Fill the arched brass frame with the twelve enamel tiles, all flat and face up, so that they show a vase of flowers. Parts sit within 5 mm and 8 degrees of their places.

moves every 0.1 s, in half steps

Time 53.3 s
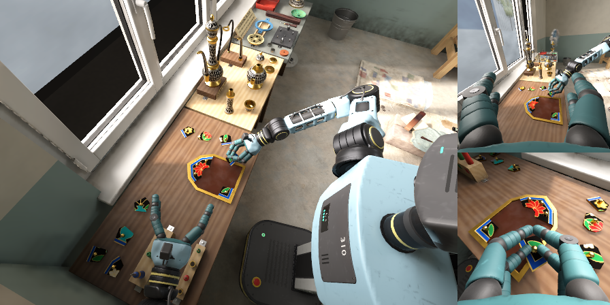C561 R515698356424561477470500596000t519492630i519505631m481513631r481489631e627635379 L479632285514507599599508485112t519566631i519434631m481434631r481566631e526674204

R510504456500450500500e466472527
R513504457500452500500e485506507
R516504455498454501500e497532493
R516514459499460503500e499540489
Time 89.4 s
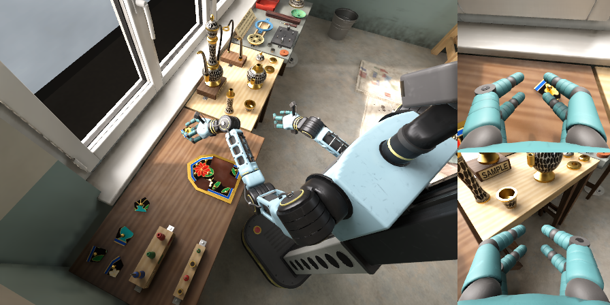C561 R573700412466562571591502542024t519480631i519520631m481520631r481480631e656684335 L466699390421557523529501596029t519523631i519477631m481477631r481523631e540678305

L462526575502496499500
L473528555
L483528534502498499500
L492524517
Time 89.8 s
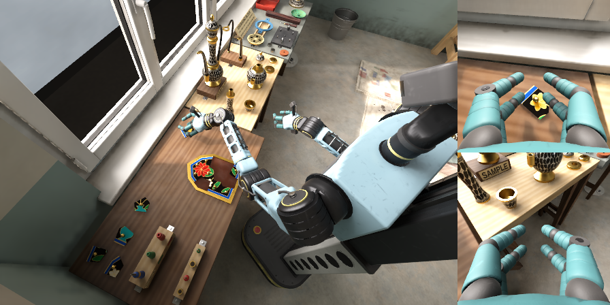C561 R573700412466562571591502542024t519480631i519520631m481520631r481480631e656684335 L462703399421557522527501596029t519523631i519477631m481477631r481523631e534671315

hold
hold
hold
hold
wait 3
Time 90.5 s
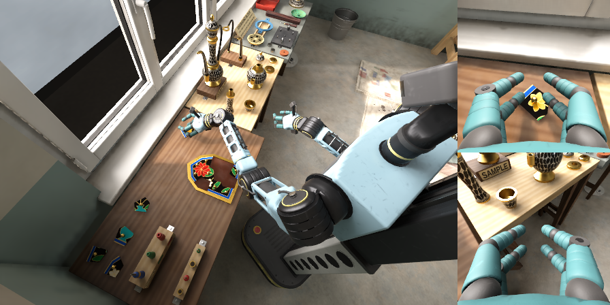C561 R573700412466562571591502542024t519480631i519520631m481520631r481480631e656684335 L462705400421558522527500596029t519523631i519477631m481477631r481523631e533670316

L502512499t500495500i500505500m500505500r500496500
L502522499
L502526499t500495500m500505500r500496500
L502522499t500495500i500505500m500505500r500496500
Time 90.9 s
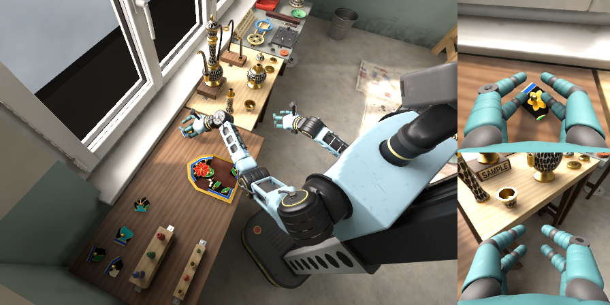C561 R573700412466562571591502542024t519480631i519520631m481520631r481480631e656684335 L462708400421557522527500596019t519517631i519482631m481482631r481519631e533670316

Lt500495500i500505500m500505500r500496500
Lt500495500m500505500r500496500
Lt500495500i500505500m500505500r500496500
Lt500495500i500505500m500505500r500496500
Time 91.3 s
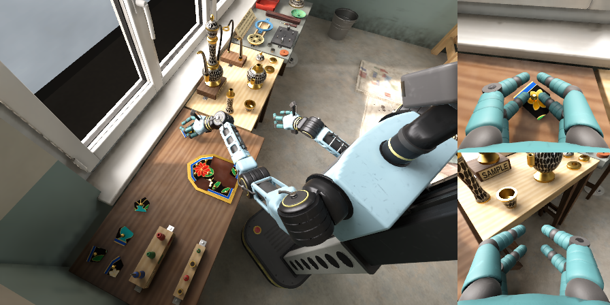C561 R573700412466562571591502542024t519480631i519520631m481520631r481480631e656684335 L462709400421557522527500596008t519511631i519487631m481486631r481515631e533670316

Lt500495500m500506500r500496500
Lt500495500i500505500m500506500r500496500
Lt500495500i500505500m500506499r500501500
Li500505500m500502499r500501500
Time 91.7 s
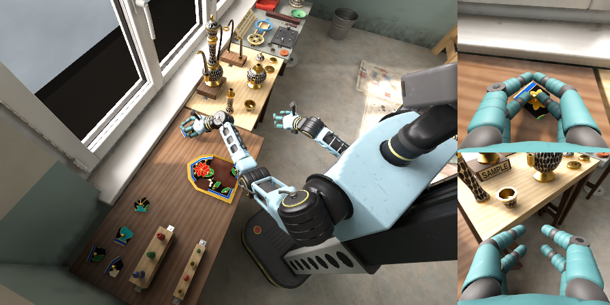C561 R573700412466562571591502542024t519480631i519520631m481520631r481480631e656684335 L462709400421557522527500596000t519506631i519492631m481488632r481514631e533670317

Lt500499500i500501500m500504499r500498500
Lt500496498i500506497m500509497r500492498
Lt500497498i500504497m500508497r500493498
Lt500496498i500505498m500508497r500493498
Lm500508497
L502500499
L502496499i500505498
L502488499
L501478497
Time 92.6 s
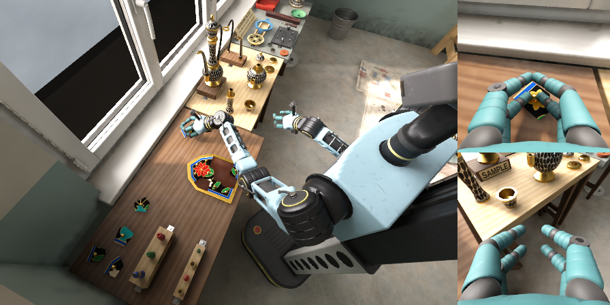C561 R573700412466562571591502542024t519480631i519520631m481520631r481480631e656684335 L462709400421558522527500596000t519505631i519492631m481489632r481513631e533670316

L501470497
L501468497
L501470497t500498499i500504498
L500476500
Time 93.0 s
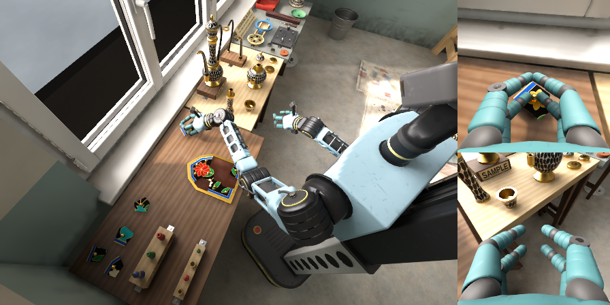C561 R573700412466562571591502542024t519480631i519520631m481520631r481480631e656684335 L462704400421558522527500596000t519505631i519492631m481489632r481513632e534670316

hold
hold
L501496497
hold
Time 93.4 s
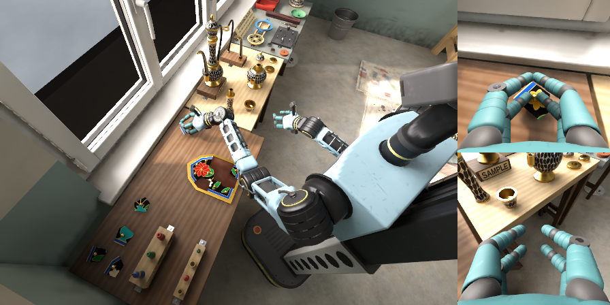C561 R573700412466562571591502542024t519480631i519520631m481520631r481480631e656684335 L462703400421558522527500596000t519505631i519493631m481489632r481513632e534670316

hold
hold
L505490496500506500500
L507482492500512500500
L512478483500522500500
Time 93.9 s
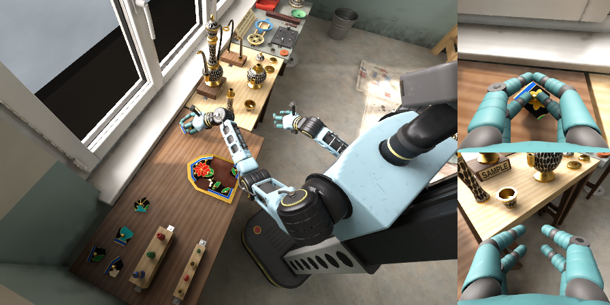C561 R573700412466562571591502542024t519480631i519520631m481520631r481480631e656684335 L463701399422558525531500595000t519505631i519493631m481489632r481513632e534671315

L516482477500532500500
L520486473500540500500
L523488469500546500500t500498499e497538422
L525488468500550500500e488534417
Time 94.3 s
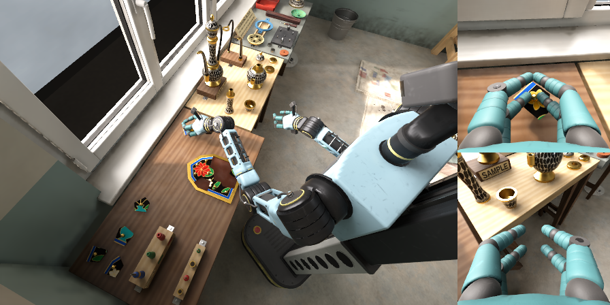C561 R573700412466562571591502542024t519480631i519520631m481520631r481480631e656684335 L466699395430558541551500586000t519505631i519493631m481489632r481513632e535678305

L527490468500550500500i500503499e478528415
L527490468500550500500
L527490468500550500500
L528490469500552500500
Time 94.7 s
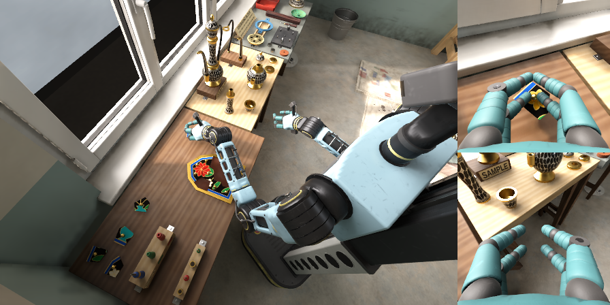C561 R573700412466562571591502542024t519480631i519520631m481520631r481480631e656684335 L471698391444558559573500569000t519505631i519492631m481489632r481513632e532682291

L526492470500552500500i500503498
L525492468500552500500
L525494468500552500500
L526494466499552498500
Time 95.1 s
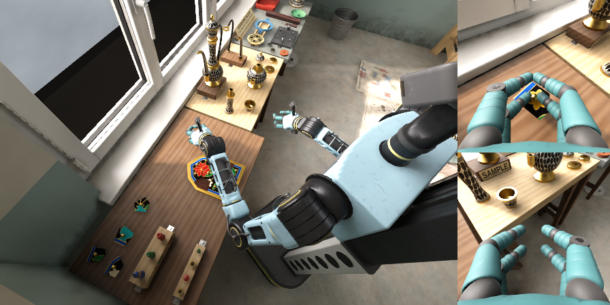C561 R573700412466562571591502542024t519480631i519520631m481520631r481480631e656684335 L475697386463558573589501545000t519505631i519492630m481489632r481513632e525682279

L525494468501550497500e433470427
L525496468501550497500e433464432
L523496469501550497500e435460440
L524496467499552498500
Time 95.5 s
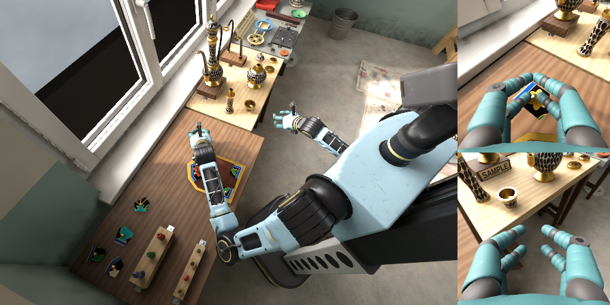C561 R573700412466562571591502542024t519480631i519520631m481520631r481480631e656684335 L480696382485558580598500518000t519505631i519492630m481489632r481513632e515677267

L524496467500552500500
L524498467500552500500
L523498469499550498500
L523500469499550498500
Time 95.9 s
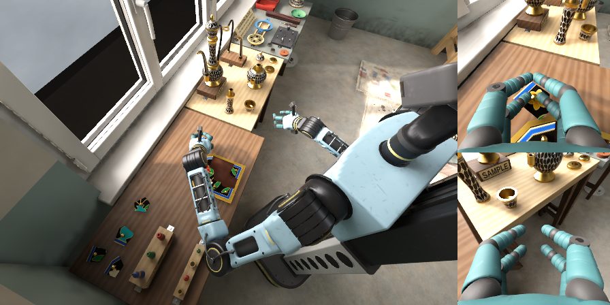C561 R573700412466562571591502542024t519480631i519520631m481520631r481480631e656684335 L485696377508558581599500490000t519505631i519492630m481489632r481513632e507670261

L523498469499550498500
L523500469501552497500
L523498469501552497500
L523500469499550498500
